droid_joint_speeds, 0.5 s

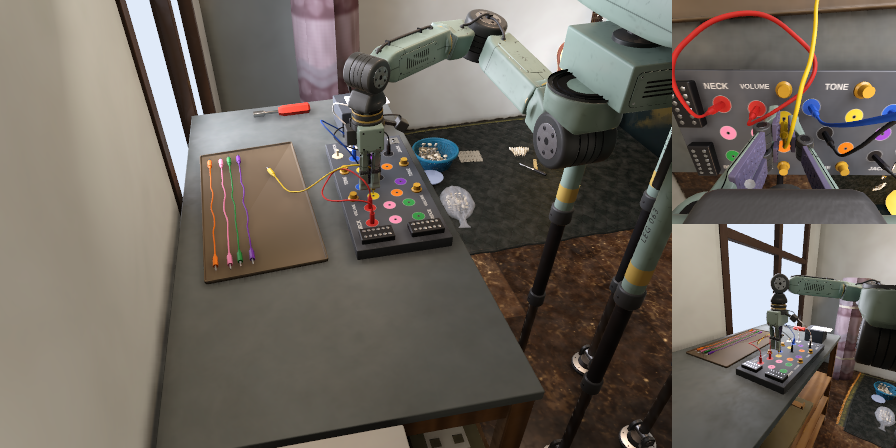R joints 87 101 -79 123 105 -93 37, 584 -161 73, 0 0 -100, 0 -100 0, 10. Torso joints 579. Base. Camera 782 781 728, -10 -77 -63, -98 17 -5

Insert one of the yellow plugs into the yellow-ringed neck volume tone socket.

[-0.01, -0.02, -0.08, 0.01, -0.05, 0.05, 0.00, 0.96, -0.002, 0.000, 0.000, 0.000]
